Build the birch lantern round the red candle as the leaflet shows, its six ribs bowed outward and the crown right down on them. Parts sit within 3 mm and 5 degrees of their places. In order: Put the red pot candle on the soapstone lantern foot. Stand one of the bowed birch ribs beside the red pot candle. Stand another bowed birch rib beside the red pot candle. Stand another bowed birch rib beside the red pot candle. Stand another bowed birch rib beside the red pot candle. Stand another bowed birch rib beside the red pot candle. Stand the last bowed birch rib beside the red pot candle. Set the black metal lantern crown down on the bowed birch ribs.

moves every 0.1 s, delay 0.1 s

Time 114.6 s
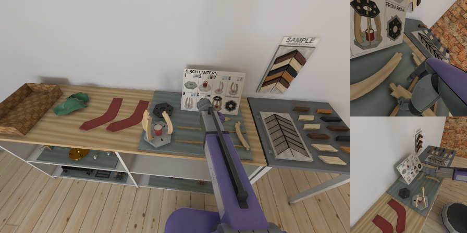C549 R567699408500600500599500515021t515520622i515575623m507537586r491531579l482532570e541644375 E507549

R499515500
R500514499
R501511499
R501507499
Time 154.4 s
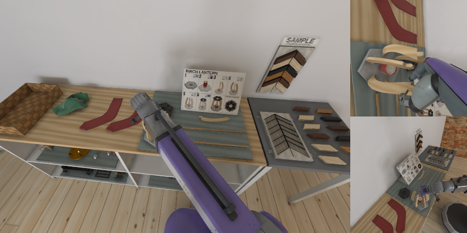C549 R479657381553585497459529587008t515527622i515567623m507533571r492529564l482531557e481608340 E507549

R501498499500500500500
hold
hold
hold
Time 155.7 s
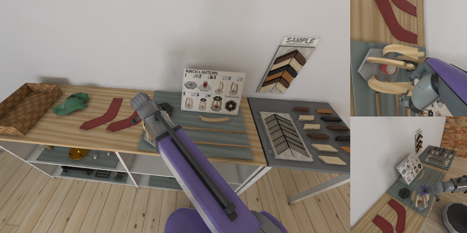C549 R478657381554584497459529586011t514525622i515569623m507533572r492529565l482531557e481607340 E507549

Rt500494499i500506500m500501503r500500503l500500503
Rm500499507r499501507l500500505
Rt501497500i500503500m500501507r499501506l500501509
Rm500500508r500500503l500501506
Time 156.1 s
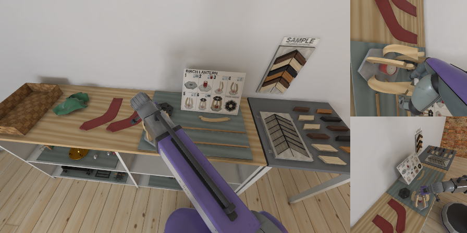C549 R478657381554584497459529586019t514520622i515575623m507533576r492530569l482531561e481607340 E507549

Rm500501506r500501503
Rm500501505r500501503l500501502
Rl500501502
Rm500501503r500501503l500501502
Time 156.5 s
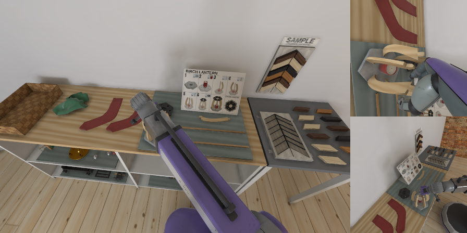C549 R478657381554584497459529586020t515520622i515575623m507534583r492531574l482532566e481607340 E507549

R501498500m500501502r500501503l500501502
R500497500r500500503l501500504
R498493501m499501501
R497488502m499501501
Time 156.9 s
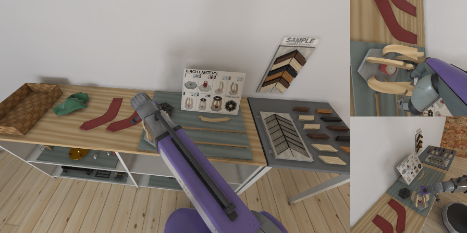C549 R478656381554584497459529586020t515520622i515575623m507535586r492531578l482532569e480606340 E507549

R498480502l500500501
R499474501m500501501
R499475500
R500482500
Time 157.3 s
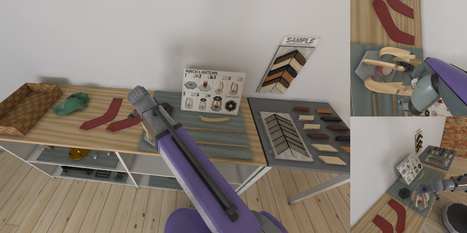C549 R477647382553585497459529586021t515520622i515575623m506536587r492531579l482532570e479599341 E507549

R501490500
hold
R501499499
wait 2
Rt500497500i500504500
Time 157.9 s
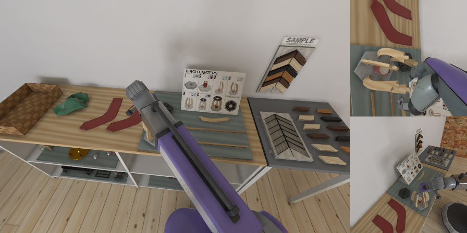C549 R477644382554584497459529586021t515520622i515575623m506536587r492531579l482532570e479597341 E507549

Rt500488501i500514499
Rt500478501i500522497
Rt500475500i500523496
Rt500481499
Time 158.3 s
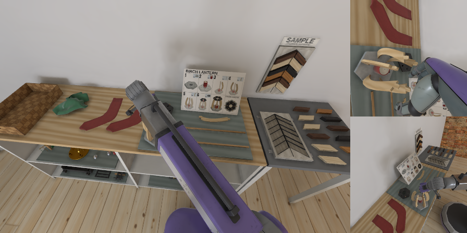C549 R477644382554584497459529586051t515500623i515596621m506536587r492531579l482532570e479597341 E507549

Ri500508498
hold
hold
R508502502501501501500i500499500
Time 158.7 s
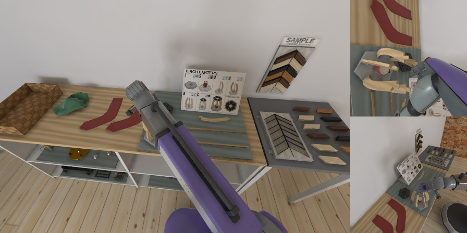C549 R477644382554584497459529586065t515490622i515603618m506536587r492531579l482532570e479597341 E507549

R517506506501502502500t500502500
R531513511501503504500t500504501i500497501
R543519515501504505500t500518502i500484504m500499497r500499497l501500498
R551523518501505506500t500505500i500496502m501500500r500500499l500500501
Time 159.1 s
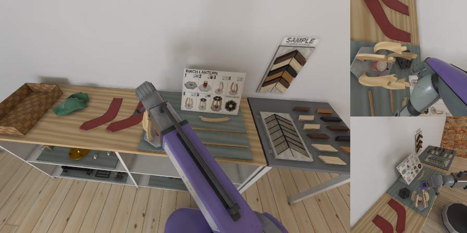C549 R489650387549587496462526589057t515495623i515598620m506536586r492531578l482532570e490601344 E507549

R555524520502506506500t500496499i500504499m500500501
R556524520503506506500t500494498i500506498
R556524520503506506500t500500499i500499500l500501501
R556525520503506506500t500506499
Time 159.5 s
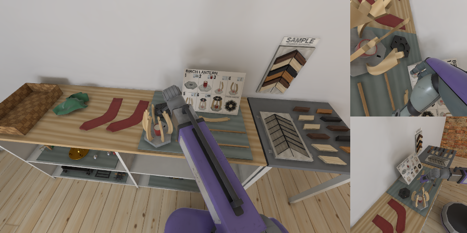C549 R511661395540591494467521592057t515496622i515598620m506536587r492531578l482532571e512610350 E507549

R555524520503505506500i500495502
R555524520503505506500t500505500i500493501
R555524520503506505500t500505500i500492497
R556525520503506505500t500504499i500493494
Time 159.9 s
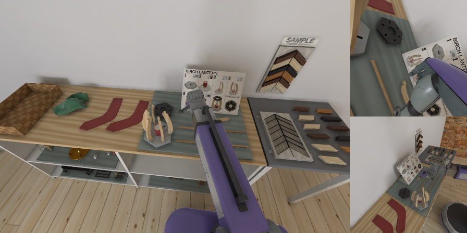C549 R534672404531595494474515595046t515502622i515590621m506536587r492531578l482532571e533619357 E507549

R556524520504506506500t500505496i500495492
R556524520504506506500i500496493
R556525520504506505500t500503494i500496493
R556525520504506505500t499503494i500496493
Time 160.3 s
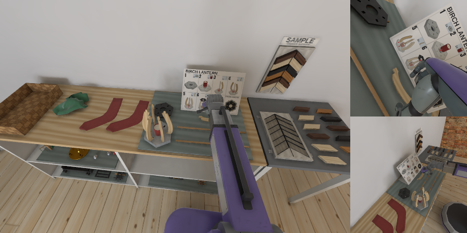C549 R558683413522597496481508598037t515508617i515583612m506536587r492531578l482532571e554629364 E507549

R555525519504506505500t500504493i501495493
R555525519504506505500t500506492i501496496
R554525519504506505500t501506494i501496498
R548524517503504504500t501506496
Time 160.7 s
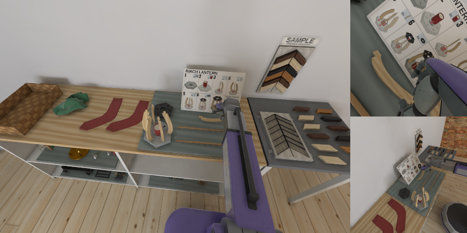C549 R580694422514599499489502599028t515514608i516578605m506536587r492531578l482532571e574639371 E507549

R539522514503503502500t501505498
R526517510t500501500i500498500m500500499
R514512506t500505499i501493498m500499497r500499498l501500498
R506506502t500502499i500499500m500500499r499500500l501500500
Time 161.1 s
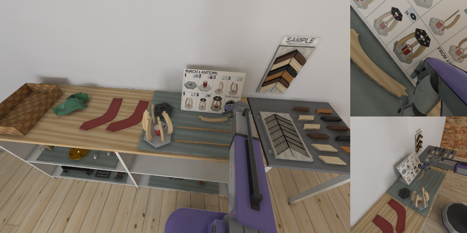C549 R592702427512599501492500600022t516518607i517575605m506536586r492531578l482532570e585647375 E507549

Ri500502500m500501501
Rr500500501l500500501
hold
hold
hold
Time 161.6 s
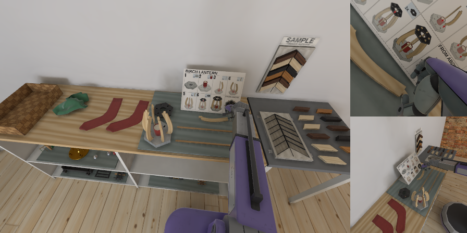C549 R593703427512599501492500600022t516520606i517577605m506537587r492531579l482532570e585647375 E507549

hold
R499498499
hold
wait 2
R500506498
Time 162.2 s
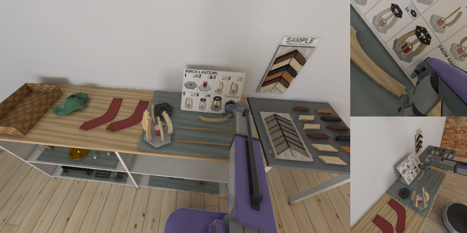C549 R593702427512599501492500600022t516520606i517577605m506537587r492531579l482532570e585647375 E507549

R501513498500500501500
R501515498
R500515498
R500511499
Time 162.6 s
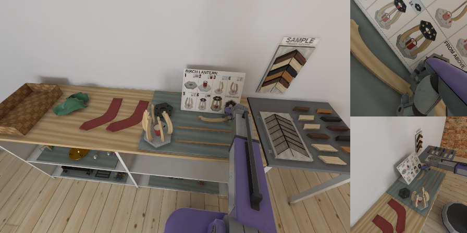C549 R593709426512599501492500600022t516520606i517577605m506537587r492531579l482532570e586653375 E507549

R500507499
hold
R500501499
hold
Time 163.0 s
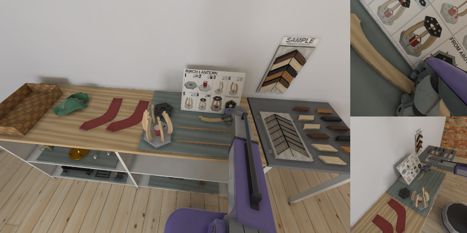C549 R593711426512599501492499600022t516520606i517576605m506537587r492531579l482532570e586654375 E507549

Rt501503499i500497501
Rt501504498i500496500
Ri500495500
Rt501504499i501495500
Rt501504500i501495500
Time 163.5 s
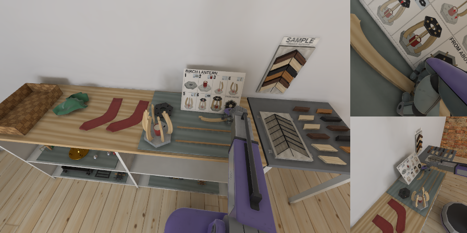C549 R593711426511599502492499600015t517524604i517572605m506537587r492531579l482532570e586654375 E507549

Ri500495500
Ri500496500
Rt500498500i499500500
Rt499500499i500498499m500499498r500500498l501500499
Rt500503498i501495498m500498496r500499496l501499496
Rt500505498i501494497m500498496l502499496
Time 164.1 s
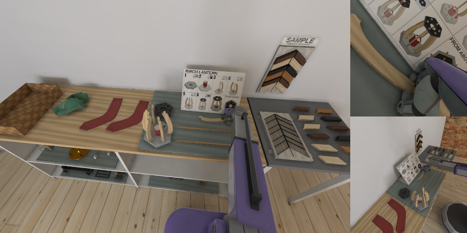C549 R593711426511599501492499600012t517526604i517569605m506536586r492531578l482532570e586654375 E507549

Ri501495498m500498496r500499496l502499496
Rt501506499i501494499m500498496r500499496l502500496
Ri501494499m500498496r500499496l501499496
Rm500499496r500499496l501499496
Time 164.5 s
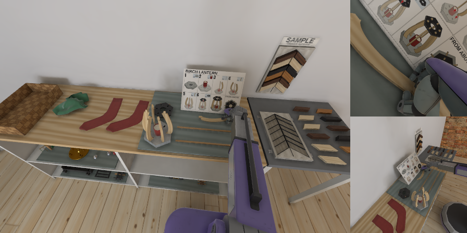C549 R593711426512599501492500600009t517527604i518568605m506534581r492530573l484531564e586654375 E507549

Rm500499496r500499496l500499496
Rm501499496r500499496
R500497499m501499496r500499496l500500498
R500492499m500499496r500499496l500501498
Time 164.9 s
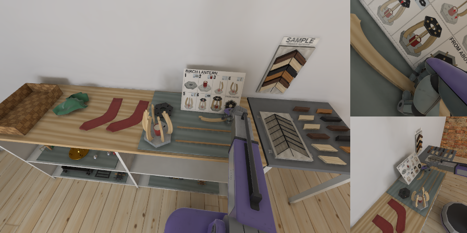C549 R593711426511599501492500600008t518527604i518568605m507532576r492528569l484530559e586654375 E507549

R500487498500501500500
R500485496500502500500t500506497m500500497r500500497l500501499
R499487490500505500500
R498493481500508500500
